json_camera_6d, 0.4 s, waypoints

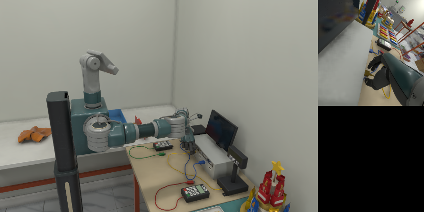R 185 259 1399, 9 92 37, 14 35 -92, 29, tips 15 25 124, 24 69 125, 6 69 125, -10 40 66, -22 40 60. Base. Camera 825, 2 -93 -38
{"arm": {"position": [0.185, 0.259, 1.399], "rotation": [0.985, -0.140, 0.100, 0.144, 0.354, -0.924], "gripper": 0.029, "thumb": [0.015, 0.025, 0.124], "index": [0.024, 0.069, 0.125], "middle": [0.006, 0.069, 0.125], "ring": [-0.010, 0.040, 0.066], "little": [-0.022, 0.040, 0.060]}, "base": [0.000, 0.000, 0.000]}

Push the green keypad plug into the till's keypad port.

{"arm": {"position": [0.154, 0.228, 1.390], "rotation": [0.984, -0.149, 0.097, 0.145, 0.358, -0.922], "gripper": 0.029, "thumb": [0.015, 0.024, 0.124], "index": [0.024, 0.069, 0.125], "middle": [0.006, 0.068, 0.125], "ring": [-0.010, 0.040, 0.066], "little": [-0.022, 0.040, 0.060]}, "base": [0.000, 0.000, 0.000]}
